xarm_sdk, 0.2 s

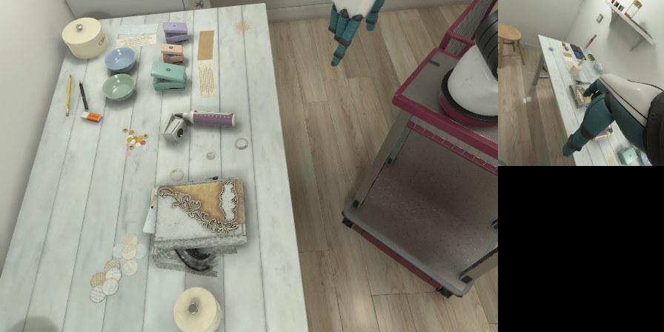R 520 -328 1092, 0 0 -100, 100 0 0, 71, tips 15 -12 123, 16 105 124, 6 43 76, -10 39 68. Camera 1020 -100 1552, -33 -38 -86, -66 75 -7
arm.set_servo_cartesian([520.5, -328.0, 1091.5, -179.9, -0.1, 90.0])
arm.set_gripper_position(629)
arm.move_thumb(15.2, -11.9, 123.1)
arm.move_index(15.6, 104.9, 124.0)
arm.move_middle(5.9, 43.5, 76.1)
arm.move_ring(-10.1, 39.5, 68.0)

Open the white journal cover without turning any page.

arm.set_servo_cartesian([539.9, -332.1, 1071.1, -178.7, -3.0, 78.5])
arm.set_gripper_position(468)
arm.move_thumb(15.2, 2.1, 124.1)
arm.move_index(15.6, 92.8, 125.0)
arm.move_middle(5.9, 43.8, 74.2)
arm.move_ring(-10.2, 40.1, 66.4)
